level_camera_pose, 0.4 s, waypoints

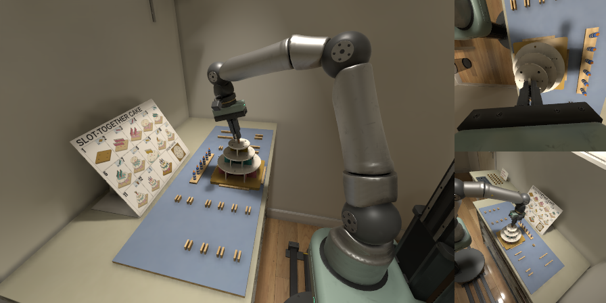R 25 340 703, 25 97 -7, -93 26 25, 3. Base. Camera 518, -2 50 86, 100 3 0
R506585426525597493407526525003 B500500500

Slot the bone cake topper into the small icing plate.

R506585426525597493407526525000
